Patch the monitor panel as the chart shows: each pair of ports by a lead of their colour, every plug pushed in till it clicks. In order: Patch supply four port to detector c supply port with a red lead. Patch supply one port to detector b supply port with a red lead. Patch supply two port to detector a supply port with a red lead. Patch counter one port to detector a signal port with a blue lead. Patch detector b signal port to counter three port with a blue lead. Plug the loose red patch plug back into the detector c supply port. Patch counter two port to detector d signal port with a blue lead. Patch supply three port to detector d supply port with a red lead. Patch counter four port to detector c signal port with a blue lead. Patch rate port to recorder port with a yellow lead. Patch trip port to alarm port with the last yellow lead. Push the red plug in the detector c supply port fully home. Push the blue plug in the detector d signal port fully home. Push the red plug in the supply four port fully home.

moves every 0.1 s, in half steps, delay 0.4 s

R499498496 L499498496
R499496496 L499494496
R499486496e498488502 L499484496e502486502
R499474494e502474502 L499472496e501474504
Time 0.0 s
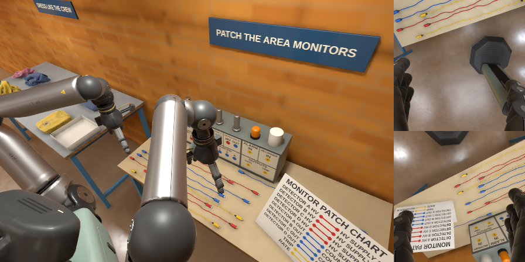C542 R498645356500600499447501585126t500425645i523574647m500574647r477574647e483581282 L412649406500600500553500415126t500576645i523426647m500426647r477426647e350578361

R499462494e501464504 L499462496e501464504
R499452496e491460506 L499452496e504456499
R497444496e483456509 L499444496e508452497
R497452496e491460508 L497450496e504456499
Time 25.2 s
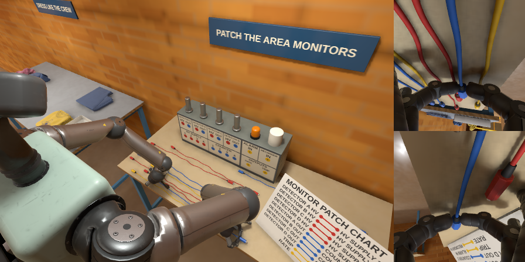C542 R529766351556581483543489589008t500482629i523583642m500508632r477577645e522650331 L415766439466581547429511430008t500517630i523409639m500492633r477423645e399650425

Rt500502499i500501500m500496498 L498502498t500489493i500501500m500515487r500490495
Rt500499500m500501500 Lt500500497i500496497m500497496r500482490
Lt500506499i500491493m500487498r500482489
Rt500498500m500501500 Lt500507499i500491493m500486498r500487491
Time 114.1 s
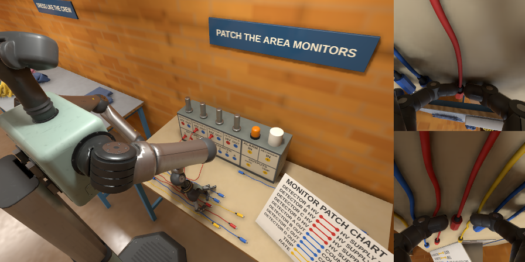C542 R491768396555582484535495594026t500477628i523605627m500521630r477598633e495653388 L375768480472582551421511439006t500514628i523401633m500491630r477413642e361654479

R500462498498492498500t500501500i500498502m500498499
R498460498498492498500t500504498i500502498m500497498
R498464498498492500500i500503498
R498474500500494500500i500503497
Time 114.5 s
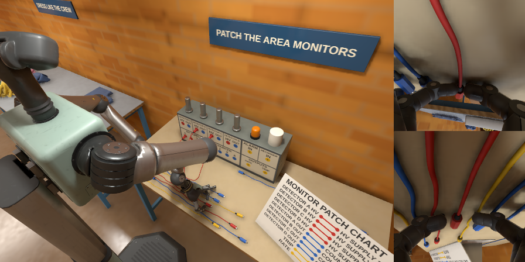C542 R491767396555582485533495594033t500474630i523603629m500524632r477597634e495652387 L375768480472582550421511439006t500514628i523401633m500491630r477413642e361654479

Rm500499500
hold
hold
hold
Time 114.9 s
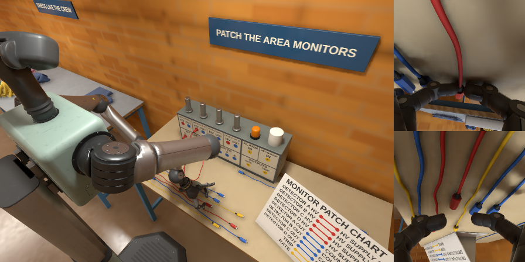C542 R491759396556582487527497596029t500475630i523600632m500522631r477598634e499648388 L375768480472582551421511439006t500514628i523402633m500491630r477413642e361654479

hold
hold
R498500500
hold
hold
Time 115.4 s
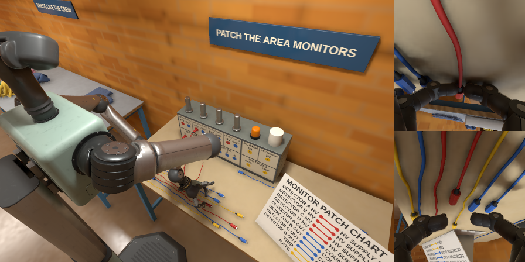C542 R491758396556582488526496596027t500477629i523602629m500521630r477598634e499647388 L375768480472582551421511439006t500514628i523402633m500491630r477413642e361654479

hold
R496512503500504500500
R496524503500506500500
R496530503500506500500
R498530500500506500500e483516507
R498526500
R498522500
R498516498
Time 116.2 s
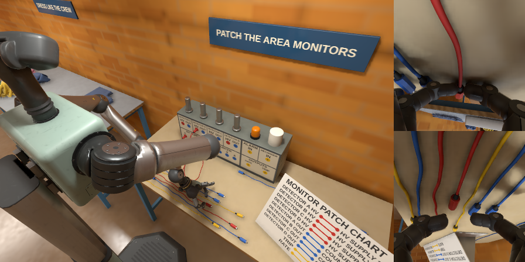C542 R491760396556582487528497596027t500477629i523602629m500521630r477598634e497649388 L375768480472582551421511439006t500514628i523402633m500491630r477413642e361654479

R500514498
hold
hold
hold
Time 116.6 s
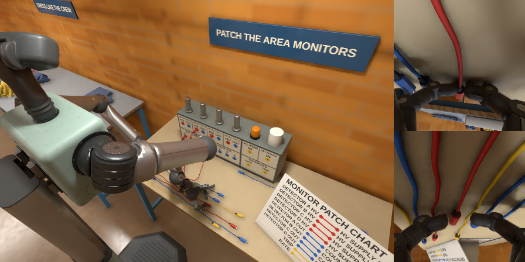C542 R491766397555582485531497595027t500477629i523602629m500521630r477598634e494652389 L375768480472582551421511439006t500514628i523402633m500491630r477413642e361654479

R500508500t500502500m500497500
R498510500t500504500m500495500
R498510500m500495500
Rm500495500
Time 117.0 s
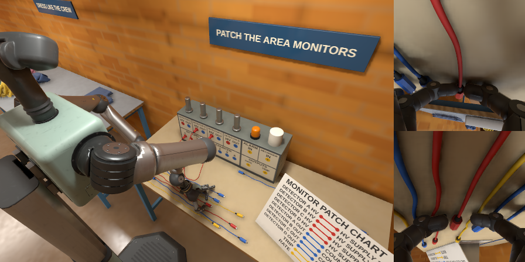C542 R491768396555582486531495595027t500477629i523605627m500521630r477598634e494653388 L375768480472582551421511439006t500514628i523402633m500491630r477413642e361654479

Rt500503501m500495500
Rt500503501m500495500
Rt500504501m500495500
Rm500495500
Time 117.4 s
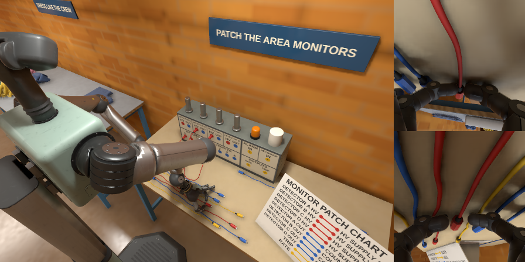C542 R491768396555582486531495595022t500478628i523606626m500517631r477598634e494653388 L375768480472582551421511439006t500514628i523402633m500491630r477413642e361654479

Rt500505501m500495500
Rm500495500
Rt500505501m500495500
Rt500500501m500499500
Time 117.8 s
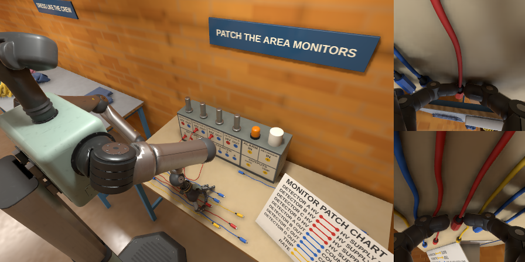C542 R490768396555582486531496595015t500479628i523606625m500512631r477598634e494653388 L375768480472582551421511439006t500514628i523402633m500491630r477413642e361654479

Rt500503499i500496504m500496497r500504496
Rt500506498i500494505m500492495r500502498 Lt500493497i500509506m500509495
Rt500512495m500484489r500501500 Lt500488493i500507505m500517489r500496497
Rt500518491m500476480r500498501 Lt500482488m500525480
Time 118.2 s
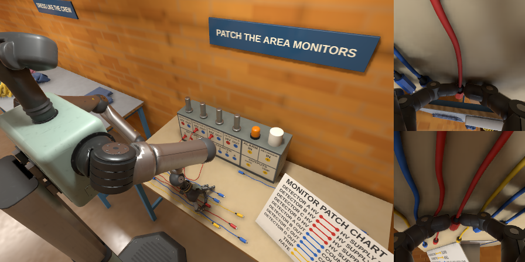C542 R490768396555582485531496595009t500480629i523606625m500507631r477598634e494653388 L375768480472582551421511439006t500514628i523402633m500491630r477413642e361654479

Rt500520489i500492507m500473477r500496503 Lt500481487m500526479r500497498
Rt500521489r500493505 Li500506505m500527479
R498504502r500493504 L498498498r500497498
R498498502t500521488m500472476r500493504 L498488498r500498499
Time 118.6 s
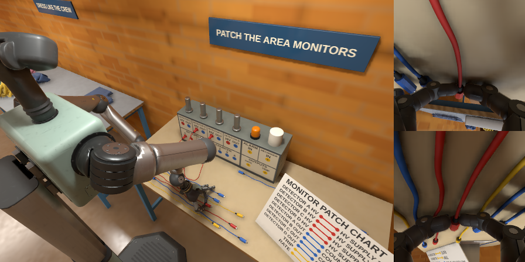C542 R491768396555582486531495595009t500480628i523606626m500507631r477597635e494653388 L375768480472582551421511439006t500514629i523402633m500491630r477413641e361654479

R496488501496496499500r500493504 L499474492499506504500t500480486i500508506m500527479
R493478497496490499500t500521487i500493505m500470475r500493504 L501462484500516502500t500479484i500508505m500526480
R489474494498480498500i500494505r500493504 L510450478500528502500t500482487m500517490
R484470493500470498500t500520487i500494505m500471476r500494503 L523440478500540502500t500481486i500505503m500520487
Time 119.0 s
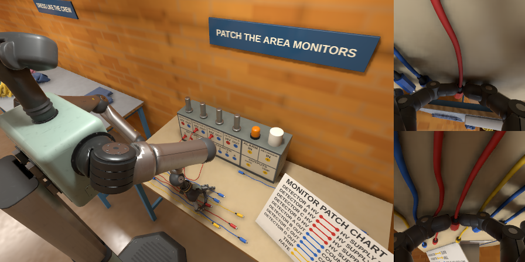C542 R490768396555582486531495595008t500481629i523605627m500507631r477590639e495653388 L375768480471582550422510439005t500514629i523401633m500491630r477413641e361654479

R481468495500464500500t500517490i500493505m500476481r500495502 L551438489500546502500i500507504
R482466499498460500500t500513492m500480485r500495502e504476513 L578442505500548502500i500507504m500522484e533454515
R481470509498464500500t500511494i500493504m500483488r500496502 L581454510500540502500t500482486i500505502e533454513
R488484510500480500500i500493504r500498501 L548474506500524500500i500503501
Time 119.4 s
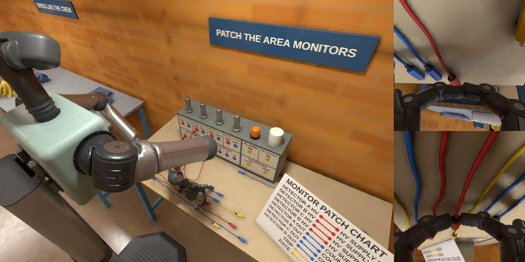C542 R489764397556582489524496597008t500482630i523597633m500507632r477582643e495651389 L376760478476582553415509448000t500511629i523411640m500498625r477411640e360651481

R496496501 L510494500500506500500t500483487i500504502m500521485r500502501
Ri500495503r500501499 Lt500486490i500507503m500516490r500505503
Lt500490493i500507503m500511494r500507504
Ri500496502 Lt500494495i500507503m500505498r500507504
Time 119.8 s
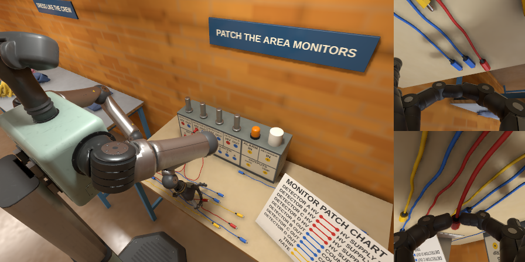C542 R485757398557582505496497600008t500482630i523590638m500507633r477577646e496647391 L391748477494581558402508479000t500510629i523418644m500498627r477411640e366642484

R500498498i500496502 L500498498t500496496i500501501m500502499r500503501
Lt500503497i500488494m500493501r500492495
Ri500497502r500501500 Lt500512500i500475485m500482503r500483488
Lt500514500i500478487m500479504
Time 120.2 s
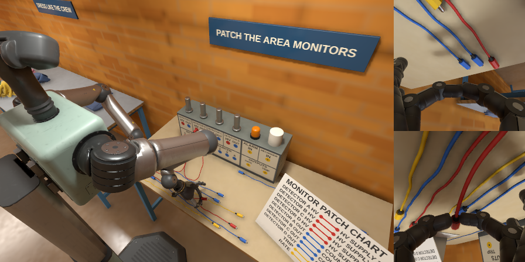C542 R485757398557582506494497600008t500482630i523584641m500507633r477576646e496647391 L392747478496582558402508482000t500510630i523425646m500498627r477415643e366641484

Ri500497502 Lm500485503r500489492
Lt500506500i500491493m500493501r500491493
Li500494495
hold
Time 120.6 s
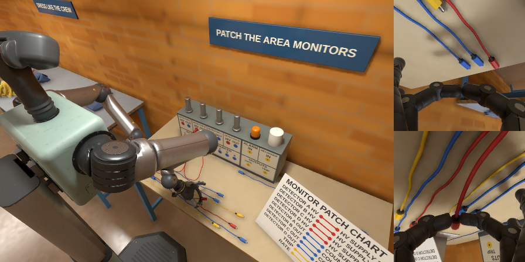C542 R485757398557582506494497600008t500482630i523580643m500507633r477577645e496647391 L392747478496582558402508482004t500514628i523416642m500492628r477412640e366641484

Lm500501500
Lt500499500
hold
Lm500501500
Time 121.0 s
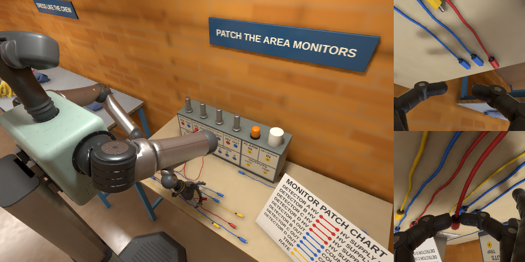C542 R485757398557582506494497600008t500482630i523578645m500507633r477578645e496647391 L392747478496582558402508482029t500524629i523400631m500477631r477398630e366641484

Lt500499500
R504500497 L495498493500498500500
R511498492502502500500 L487498482500494500500e513502496
R524498486504506499500 L482506477500484498500e534500488
R537498479504508499500 L482518479502472498500e546506482
R543498478504508501500e542492452 L490528488502466500500e537516479
R545496478506508501500e548498437 L497538496500464500500e521524480
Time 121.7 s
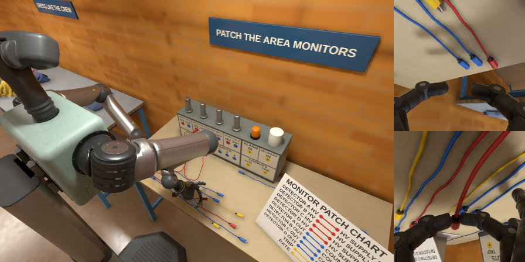C542 R486757398557582506494496600008t500482630i523577645m500507633r477578645e496647391 L392747477495582558402508481027t500523629i523397629m500479631r477397629e366642484

R539498481504508499500e539500442 L503536504500468500500
R526498485504506499500e525498459 L501526504500478500500
R513496492e516498473 L500514502500486500500
R503496495e507498491
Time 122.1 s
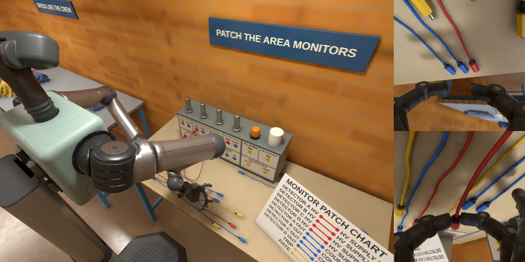C542 R494756394557582505500493600008t500482630i523577645m500507633r477578645e502645385 L388752474484581556408509461027t500523629i523397629m500479631r477397629e374643480

R500498498e502498500
hold
hold
hold
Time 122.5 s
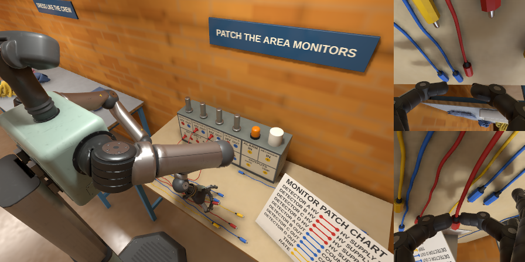C542 R499756391558582505504491600008t500482630i523577645m500507633r477578645e509645375 L389757475475581553415509447027t500523629i523397629m500479631r477397629e376647477

L498500500
hold
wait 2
L494512503
L491524506498498498500
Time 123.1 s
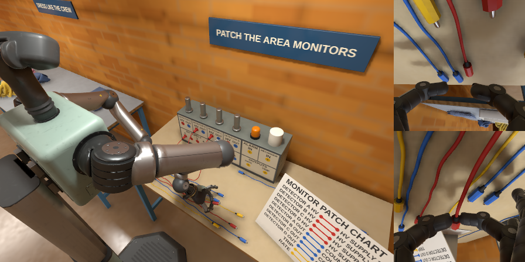C542 R499756391558582505504491600008t500482630i523577645m500507633r477578645e509645375 L389757475476581553415509448027t500523629i523397629m500479631r477397629e376648477

L489530504
L492532503
L496528501
L498522500e492516491
L498518498e486518492
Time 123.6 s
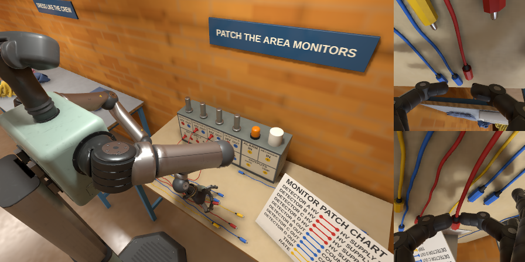C542 R499756391558582505504491600008t500482630i523577645m500507633r477578645e509645375 L388760476476582552416509447027t500523629i523397629m500479631r477397629e375649477

L498514498e487516494
L498508498
Lt500500501i500499499
hold
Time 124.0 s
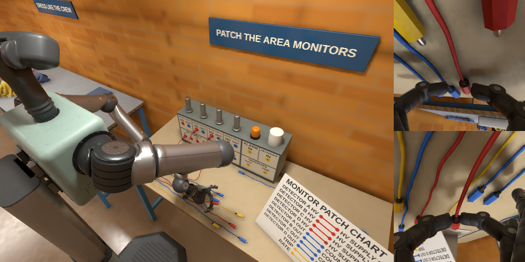C542 R499756391558582505504491600008t500482630i523577645m500507633r477578645e509645375 L387766476475582552416509447027t500523629i523397629m500479631r477397629e373652476

Lt500501502
Lt500500502i500501501m500502500
L500506498t500497502m500505500
L500508498e491512495
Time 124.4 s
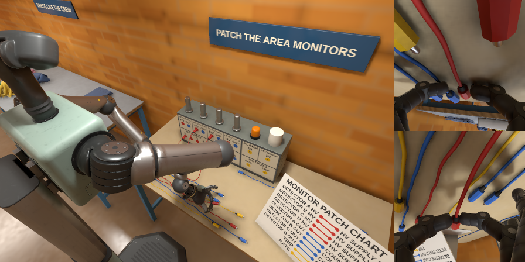C542 R499756391558582505504491600008t500482630i523577645m500507633r477578645e509645375 L387768476475582552416508447026t500522627i523396628m500479631r477397629e371654475

Lt500497501m500505500
Lm500505500
Lt500497501m500505500
Lm500505500
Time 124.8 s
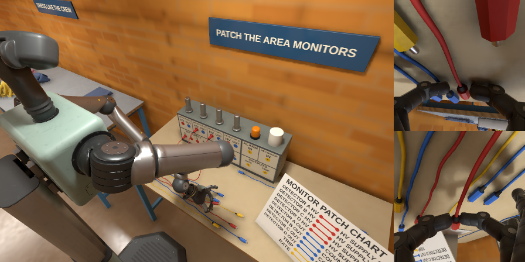C542 R499756391558582505504491600008t500482630i523577645m500507633r477578645e509645375 L387768476475582552416508447022t500521627i523396628m500481631r477397629e371654475

Lt500497502m500505500
Lt500496502m500505500
Lm500505500
Lt500496501m500505500
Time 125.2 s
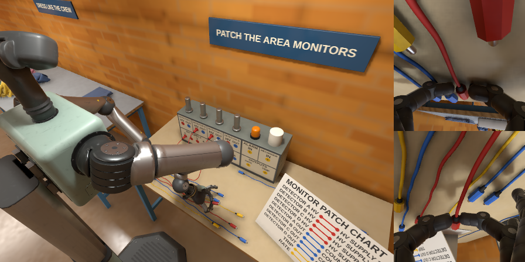C542 R499756391558582505504491600008t500482630i523577645m500507633r477578645e509645375 L387768476475582552416508447016t500520627i523395627m500486631r477397629e370655475

Lt500499501i500502502m500501499
Lt500497500i500503503m500504497r500502501
Lt500496499i500507506m500507495r500505504
Lt500495498i500508507r500506505
